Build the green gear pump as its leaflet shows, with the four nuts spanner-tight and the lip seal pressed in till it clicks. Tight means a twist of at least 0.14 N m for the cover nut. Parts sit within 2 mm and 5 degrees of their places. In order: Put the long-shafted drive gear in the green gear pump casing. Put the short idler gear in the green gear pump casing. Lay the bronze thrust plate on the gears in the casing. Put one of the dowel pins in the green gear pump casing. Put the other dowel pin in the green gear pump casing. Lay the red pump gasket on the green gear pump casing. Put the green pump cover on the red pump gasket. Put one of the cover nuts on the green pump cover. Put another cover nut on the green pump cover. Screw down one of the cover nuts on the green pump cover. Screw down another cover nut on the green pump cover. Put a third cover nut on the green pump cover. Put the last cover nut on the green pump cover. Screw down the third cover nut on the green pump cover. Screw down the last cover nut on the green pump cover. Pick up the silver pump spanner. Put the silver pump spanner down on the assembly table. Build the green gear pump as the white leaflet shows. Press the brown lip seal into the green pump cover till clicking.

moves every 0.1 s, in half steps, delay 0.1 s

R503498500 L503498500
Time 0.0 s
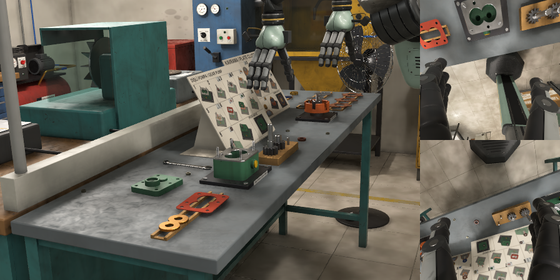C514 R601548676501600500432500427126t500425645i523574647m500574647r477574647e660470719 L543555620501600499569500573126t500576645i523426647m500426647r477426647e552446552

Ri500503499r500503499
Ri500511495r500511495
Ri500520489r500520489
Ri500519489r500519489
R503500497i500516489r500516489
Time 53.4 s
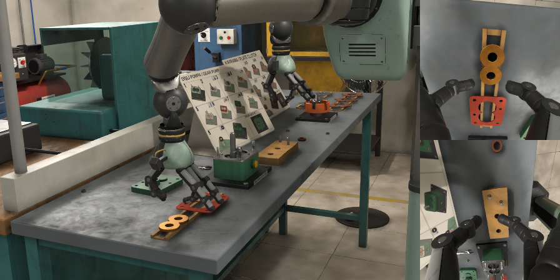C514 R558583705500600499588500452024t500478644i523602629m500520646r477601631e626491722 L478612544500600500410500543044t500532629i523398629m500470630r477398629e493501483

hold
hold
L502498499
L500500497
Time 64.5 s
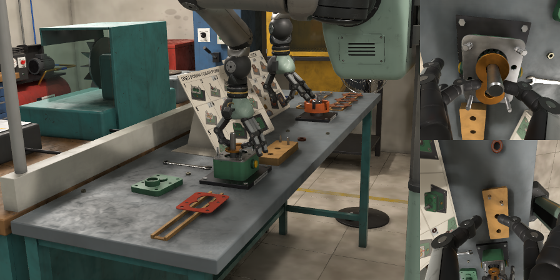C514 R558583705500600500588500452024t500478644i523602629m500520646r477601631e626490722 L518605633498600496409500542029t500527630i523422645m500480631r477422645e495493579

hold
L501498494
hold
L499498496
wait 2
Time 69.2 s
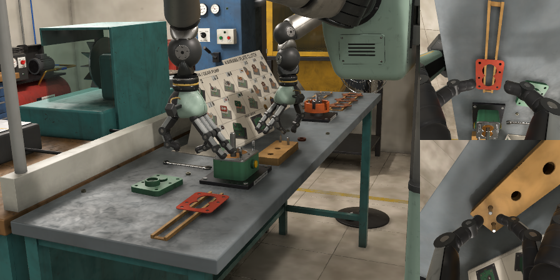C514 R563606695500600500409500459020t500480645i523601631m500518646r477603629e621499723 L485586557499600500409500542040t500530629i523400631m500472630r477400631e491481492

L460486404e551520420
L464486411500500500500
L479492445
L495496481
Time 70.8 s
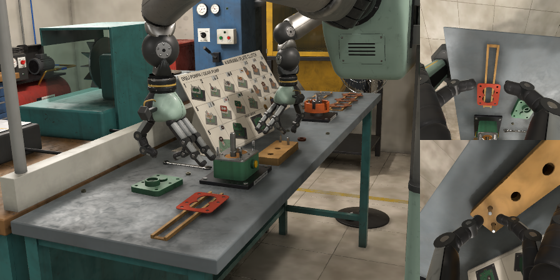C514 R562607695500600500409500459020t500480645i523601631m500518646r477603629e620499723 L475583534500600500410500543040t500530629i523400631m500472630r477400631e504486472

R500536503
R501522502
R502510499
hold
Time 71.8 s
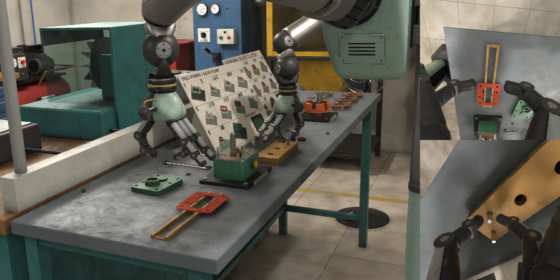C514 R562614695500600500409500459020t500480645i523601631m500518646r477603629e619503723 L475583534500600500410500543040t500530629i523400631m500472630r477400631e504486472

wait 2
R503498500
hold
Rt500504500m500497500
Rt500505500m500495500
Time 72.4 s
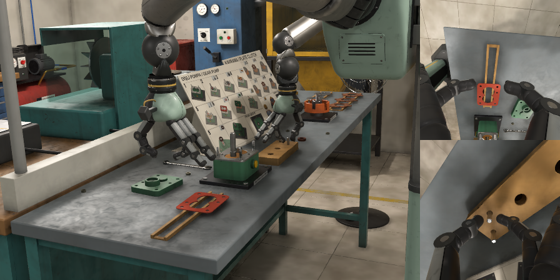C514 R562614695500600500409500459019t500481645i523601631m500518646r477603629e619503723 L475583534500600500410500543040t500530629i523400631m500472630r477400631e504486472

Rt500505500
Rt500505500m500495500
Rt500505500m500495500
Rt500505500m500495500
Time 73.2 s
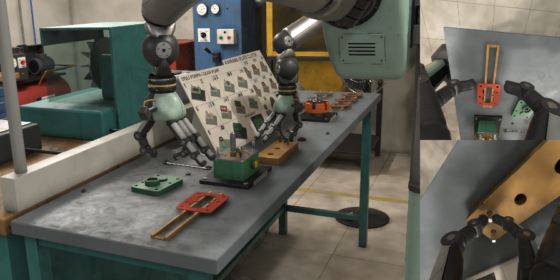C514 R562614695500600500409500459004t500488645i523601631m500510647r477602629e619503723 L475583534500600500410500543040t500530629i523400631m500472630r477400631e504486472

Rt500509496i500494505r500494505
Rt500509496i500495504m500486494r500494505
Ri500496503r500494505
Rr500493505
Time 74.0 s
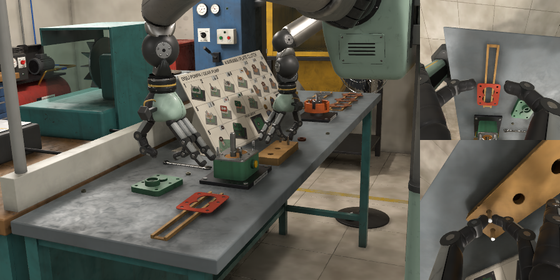C514 R561611695500600500409500459002t500489645i523589640m500509646r477589640e619503723 L475583534500600500410500543040t500530629i523400631m500472630r477400631e504486472

R455452444500500503500
R437464425r500495502e404482490
R430468420e391480486
R430468420498500501500e395482479
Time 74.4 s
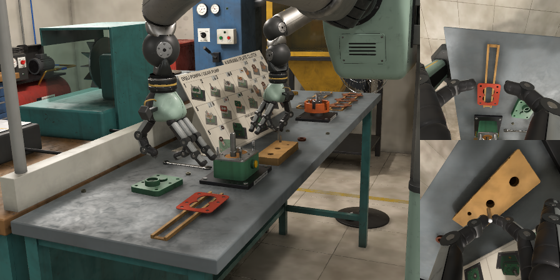C514 R551601683499600500409499459002t500489644i523587641m500509646r477583643e608499723 L475583534500600500409500543040t500530629i523400631m500472630r477400631e504486472

R433468421i500501499r500496502e400486473
R435468424e404486467
R435468424500500503500e406484461
R431466422e407478455
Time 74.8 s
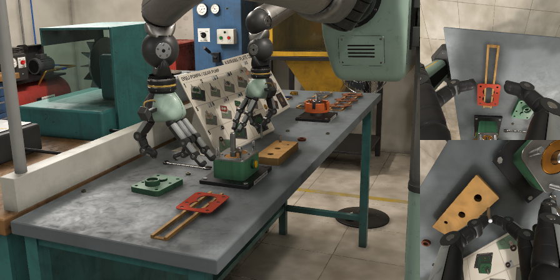C514 R536595666498600500409498459002t500489644i523585643m500509646r477579645e586496717 L475583534500600500410500543040t500530629i523400631m500472630r477400631e504487471

R430468420497500503500e409468442
R431470422e417462439
R432468423500498503500e424470438
R435468424e430480436
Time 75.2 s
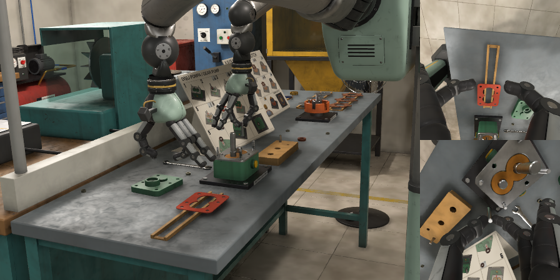C514 R520588648497600499409497459002t500489644i523584643m500509646r477578645e566489705 L475583534500600500410500543040t500530629i523400631m500472630r477400631e504486472

R438476424498500504500e436492434
R448496439
R469528466
R489552486
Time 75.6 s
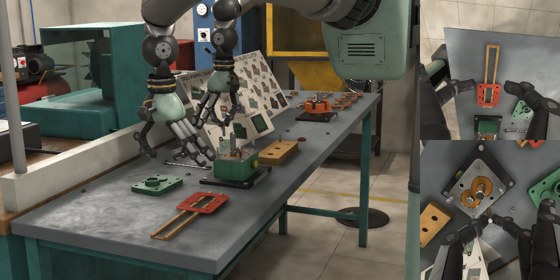C514 R507586633496600498409495459002t500489644i523584643m500509646r477578645e552487691 L475583534500600500409500543040t500530629i523400631m500472630r477400631e504486472

R499554498
R504542502
R504520502
R503502500
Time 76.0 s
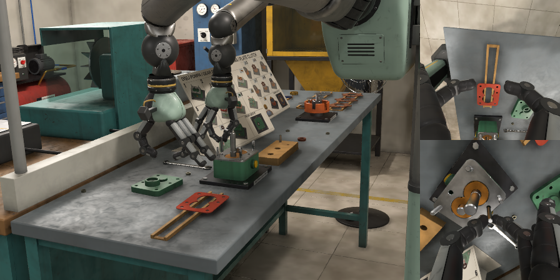C514 R506595632496600498409495459002t500489644i523584643m500509646r477578645e549494689 L475583534500600500410500543040t500530629i523400631m500472630r477400631e504486472

hold
hold
hold
hold
R504498502
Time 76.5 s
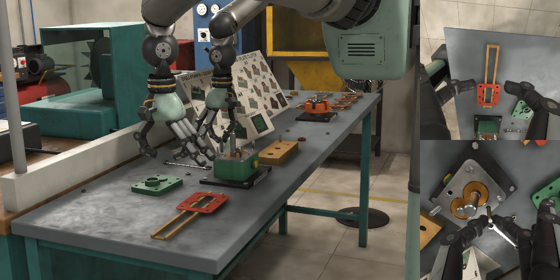C514 R506596632495600498409495459002t500489644i523584643m500509646r477578645e549494689 L475583534500600500409500543040t500530629i523400631m500472630r477400631e504486472

hold
R504498502
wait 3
R503504500504500502500
R502508499505500503500
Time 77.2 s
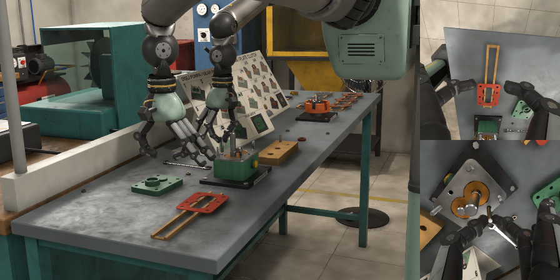C514 R507596632495600498409495459002t500489644i523584643m500509646r477578645e549494689 L475583534500600500410500543040t500530629i523400631m500472630r477400631e504486472

R502508499504500502500
R503504500
R504502502
R504502502
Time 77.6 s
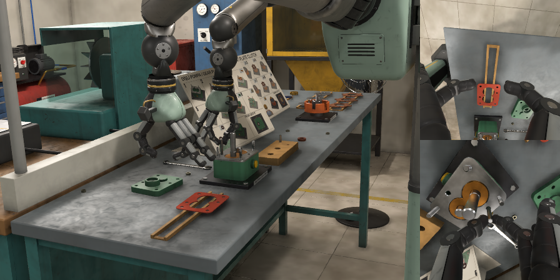C514 R506598632494600501409495459002t500489644i523584643m500509646r477578645e548495688 L475583534500600500410500543040t500530629i523400631m500472630r477400631e504486472

R503506500
R503508500
R503510500
R501510502e496502495
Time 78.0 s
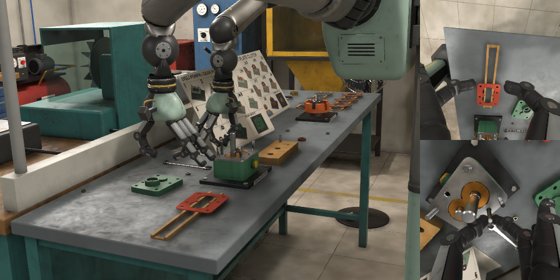C514 R507599632494600501409495459002t500489644i523584643m500509646r477578645e548496687 L475583534500600500410500543040t500530629i523400631m500472630r477400631e504486472

R503510503
R504510502
R503510500
R503510500
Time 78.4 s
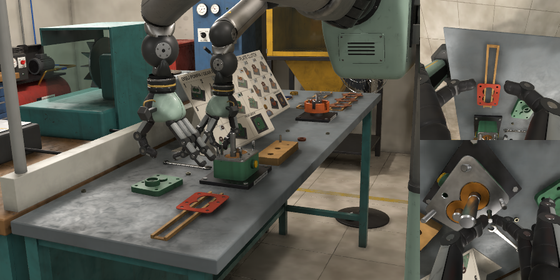C514 R506602632494600501409495459002t500490644i523584643m500509646r477578645e548497687 L475583534500600500410500543040t500530629i523400631m500472630r477400631e504486472

R504510499
R504510499
R503510500
R503510500
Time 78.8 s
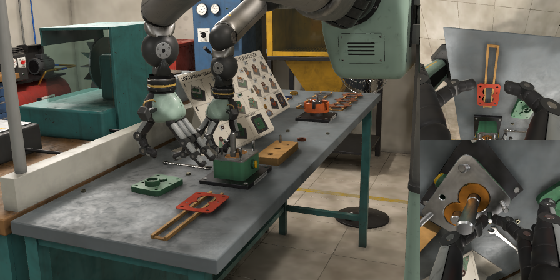C514 R506604632494600501409495459002t500489644i523584643m500509646r477578645e547498687 L475583534500600500410500543040t500530629i523400631m500472630r477400631e504486472

R503498500
hold
hold
hold
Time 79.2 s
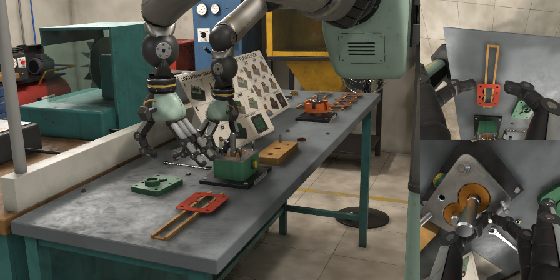C514 R506604633494600501409495459002t500490644i523584643m500509646r477578645e547499687 L475583534500600500409500543040t500530629i523400631m500472630r477400631e504486472

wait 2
Rt500507497m500489495
Rt500503499i500502499m500496498
Rt500499500i500501500m500501500
hold
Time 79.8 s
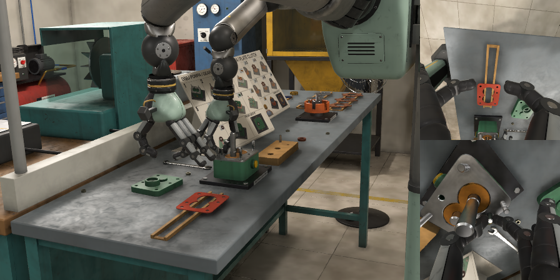C514 R506604633494600501409495459003t500489644i523584643m500510646r477578645e548499687 L475583534500600500410500543040t500530629i523400631m500472630r477400631e504486472

Rt500499500
Rt500499500i500499500m500501500
Rt500497500i500503498m500503500r500505498
Rt500492500i500508495m500507500r500510495
Rt500491500i500513492r500514492
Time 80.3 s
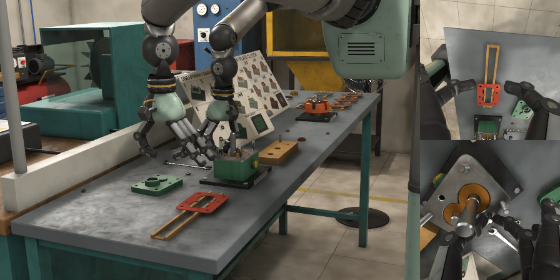C514 R506604632494600501409495459007t500487645i523584643m500512647r477579645e547499687 L475583534500600500409500543040t500530629i523400631m500472630r477400631e504486472

R503500500t500491500i500510493m500504500r500516489
Rt500493500i500510492
Ri500507494r500510493
Rt500496501r500506495
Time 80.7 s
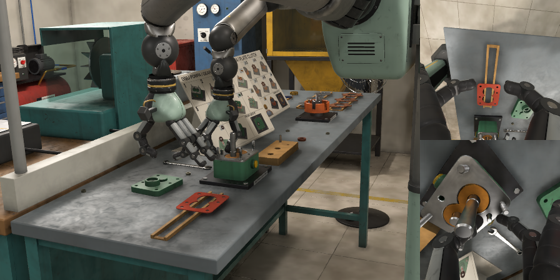C514 R506604632494600501409495459021t500479644i523597634m500518647r477596634e547499687 L475583534500600500409500543040t500530629i523400631m500472630r477400631e504486472

Rt500498501i500503497
R503496500i500503497r500502498
R503468500t500499501i500504496
R504436502t500501501
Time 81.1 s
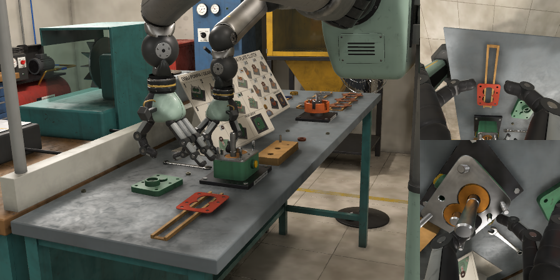C514 R506604632494600501409495459023t500477645i523599632m500518647r477602630e547499687 L475583534500600500410500543040t500530629i523400631m500472630r477400631e504486472

R508420509500496503500t500503500
R518424522500490500500
R535448546500476497500t500503500e540456540
R554478572500462497500
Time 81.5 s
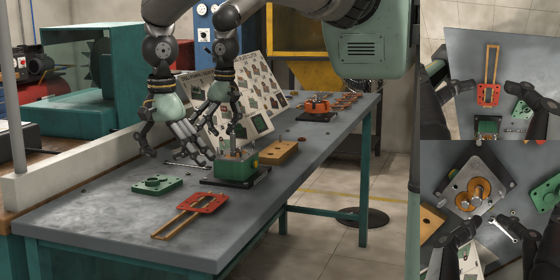C514 R507591634493600501410494457022t500478645i523599632m500518647r477602629e551490691 L475583534500600500410500543040t500530629i523400631m500472630r477400631e504486472

R562502586500456497500
R565514592500454497500
R566518591500454497500
R566518591500452497500e583502554
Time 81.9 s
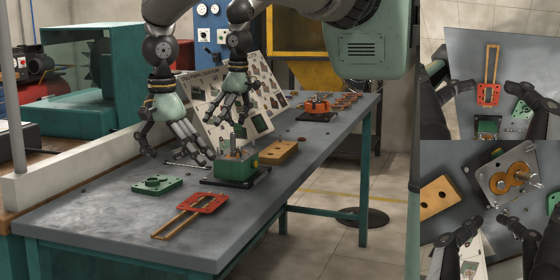C514 R520588652495600499428496430020t500480645i523599632m500518647r477602629e567487705 L475583534500600500410500543040t500530629i523400631m500472630r477400631e504486472

R566518588500452497500e583500545
R565518586500454497500
R565520589503454497500
R565518592503452497500
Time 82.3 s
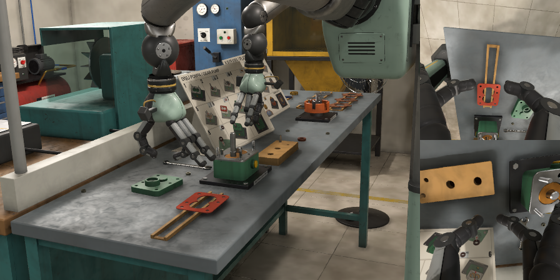C514 R532592669497600498453497412020t500480645i523599632m500518647r477602629e586487716 L475583534500600500410500543040t500530629i523400631m500472630r477400631e504486472

R566518591502452499500e597524527
R565518589502454499500e593526519
R565522586503454497500
R560526580503456497500
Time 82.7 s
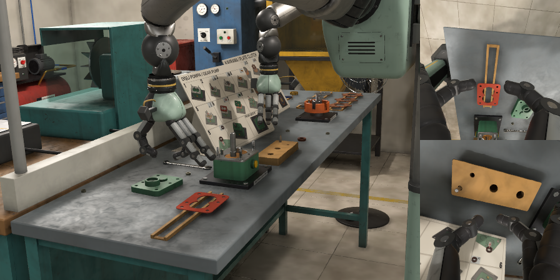C514 R546596689498600498487498401020t500480645i523599632m500518647r477602629e608492722 L475583534500600500410500543040t500530629i523400631m500472630r477400631e504485472

R541538557502470499500e544530503
R527552533502482499500e517534502
R510536512e494518499
R503512503
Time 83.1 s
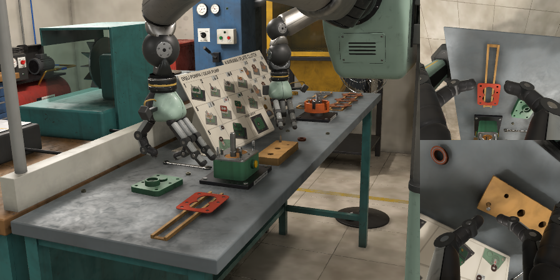C514 R556603704500600499514499401020t500480645i523599632m500518647r477602629e619498723 L475583534500600500409500543040t500530629i523400631m500472630r477400631e504486472

hold
hold
hold
hold
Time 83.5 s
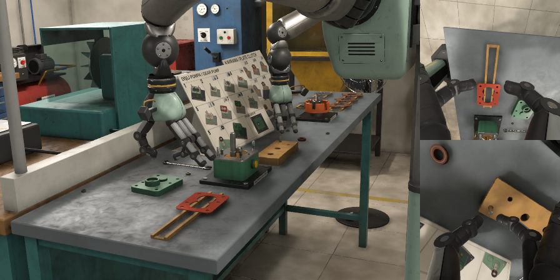C514 R557607705500600499516499401020t500480645i523599632m500518647r477602629e619498723 L475583534500600500410500543040t500530629i523400631m500472630r477400631e504486472

R500498497
hold
R500498497
hold
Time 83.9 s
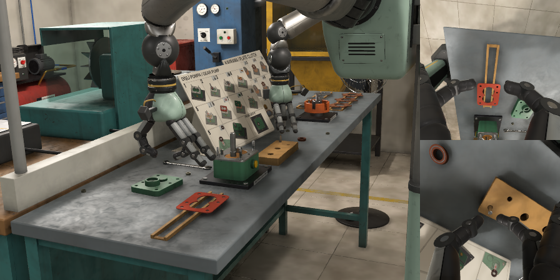C514 R557607705500600499516499401020t500480645i523599632m500518647r477602629e619498723 L475583534500600500410500543040t500530629i523400631m500472630r477400631e504486472

hold
hold
R503518497500498500500
R503534497e490524500 Le497500503
R504532499e492526499
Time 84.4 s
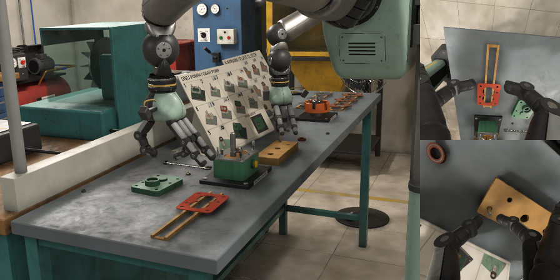C514 R557608704500600499516499401020t500480645i523599632m500518647r477602629e618499723 L475583534500600500410500543040t500530629i523400631m500472630r477400631e504486472

R503520500
R500508500501500502500
hold
hold
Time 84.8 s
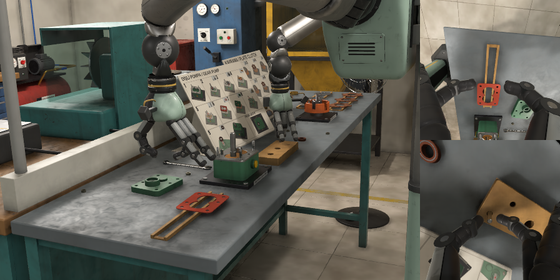C514 R557613704500600499516499401020t500480645i523599632m500518647r477602629e617502723 L475583534500600500410500543040t500530629i523400631m500472630r477400631e504486472

hold
Rt500504500i500503497m500497500
Rt500506500m500495500
hold
Rt500506500m500495500
Rt500506500m500495500
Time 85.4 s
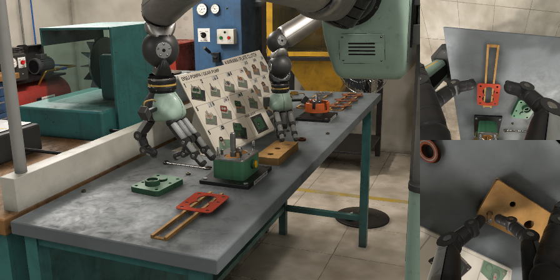C514 R557613704500600500516500401012t500485645i523599633m500514647r477602629e617502723 L475583534500600500409500543040t500530629i523400631m500472630r477400631e504486472

Rt500506500m500495500
Rt500501500m500499500
Rt500504498i500503497m500493497r500499501
Rt500507496i500500499m500488494r500496503
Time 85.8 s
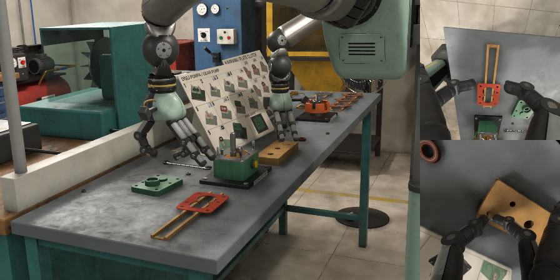C514 R557613704500600500516500401005t500489646i523599633m500512647r477602629e617502723 L475583534500600500410500543040t500530629i523400631m500472630r477400631e504486472

Rt500510495i500497503m500485493r500494505
Rt500509496i500495504r500494505
Rt500509496i500495503m500485494r500494505
Ri500495503r500493505
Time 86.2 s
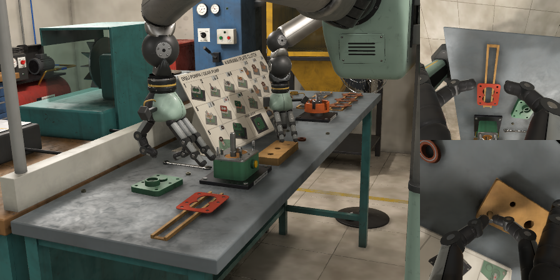C514 R557613704500600500516500401003t500490645i523595635m500510646r477598633e617502723 L475583534500600500410500543040t500530629i523400631m500472630r477400631e504486472

Ri500496503r500493504
Ri500493504r500493504
R502482496i500494504r500493504
R498454491i500497502r500494503
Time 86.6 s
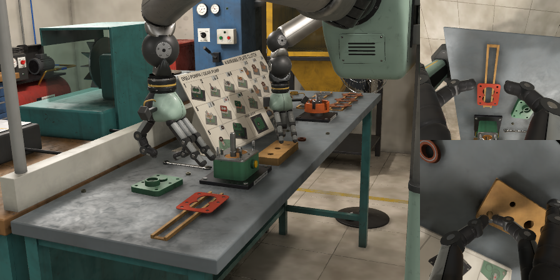C514 R557613704500600500516500401003t500490645i523590639m500510646r477590638e617502723 L475583534500600500410500543040t500530629i523400631m500472630r477400631e504486472

R489442470i500498501r500494503
R477456436i500499500r500495503
R465468415497500500500
R462472409i500498501r500497502e424486492
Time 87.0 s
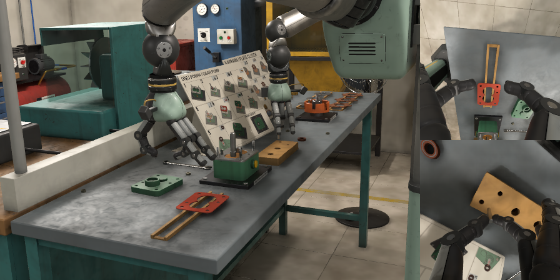C514 R554604697499600500516500401003t500490645i523584643m500510647r477582643e615499723 L476583534500600500409500543040t500530629i523400631m500472630r477400631e504486472

R463472407i500497502r500497502e416486489
R464472408499500498500e411486482
R464472408497500500500e413486478
R463470407i500500499m500485493
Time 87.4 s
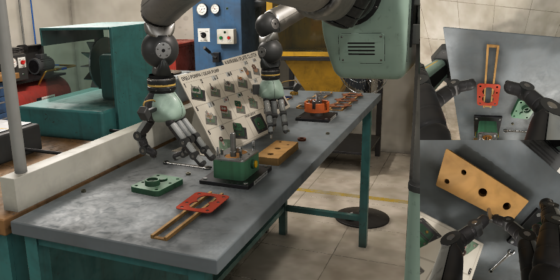C514 R546598678500600499516499401003t500490645i523582644m500510647r477579645e598497721 L475583534500600500410500543040t500530629i523400631m500472630r477400631e504486472

R464472411497500500500
R464472408e410472460
R464470408497500500500i500497501e410460450
R462472409497500500500e416470445
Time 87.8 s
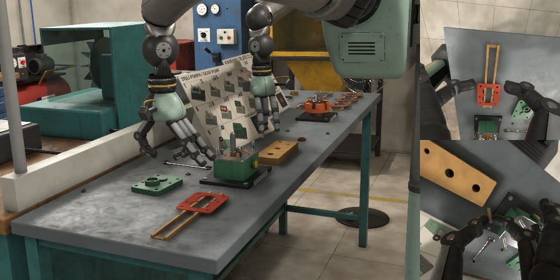C514 R538593660501600497516497401003t500490645i523581644m500510646r477578645e579493713 L475583534500600500409500543040t500530629i523400631m500472630r477400631e504486472

R464472411e425484445
R464472411496500501500e429488439
R472490427
R482520450
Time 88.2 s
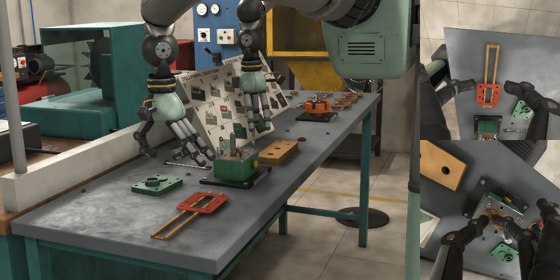C514 R529586637501600496516496401003t500490645i523578645m500510646r477578645e561487701 L475583534500600500410500543040t500530629i523400631m500472630r477400631e504486472

R493542475
R499550493
R503538500
R504516502
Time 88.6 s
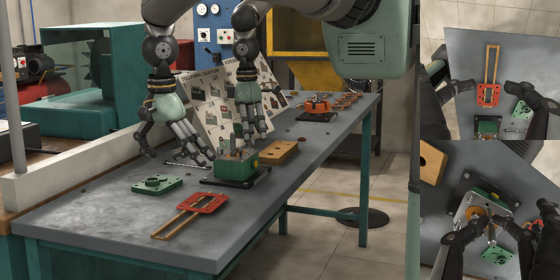C514 R526593630501600495516495401003t500490645i523578645m500510646r477578645e555493695 L475583534500600500409500543040t500530629i523400631m500472630r477400631e504486472

hold
R503498500
hold
hold
